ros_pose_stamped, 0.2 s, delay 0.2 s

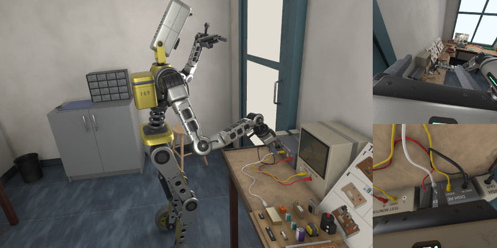R 492 -347 78, 48 -7 -87, 16 99 1, 12. L 390 101 588, 10 -99 -13, -98 -8 -16, 110. Base. Camera -144 -1227 666, 21 90 -37, 96 -26 -9
right_pose: {position: {x: 0.4918, y: -0.3471, z: 0.0783}, orientation: {x: 0.077, y: 0.965, z: -0.017, w: 0.251}}
right_gripper: {position: 0.0117}
left_pose: {position: {x: 0.3903, y: 0.1013, z: 0.5876}, orientation: {x: 0.515, y: -0.545, z: 0.526, w: 0.401}}
left_gripper: {position: 0.1100}
base: {forward: 0.0000, left: 0.0000, turn_left: 0.000}

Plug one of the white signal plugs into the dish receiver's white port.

right_pose: {position: {x: 0.5144, y: -0.3493, z: 0.0560}, orientation: {x: 0.090, y: 0.963, z: -0.024, w: 0.251}}
right_gripper: {position: 0.0000}
left_pose: {position: {x: 0.3900, y: 0.1015, z: 0.5875}, orientation: {x: 0.515, y: -0.545, z: 0.526, w: 0.401}}
base: {forward: 0.0002, left: -0.0001, turn_left: 0.001}
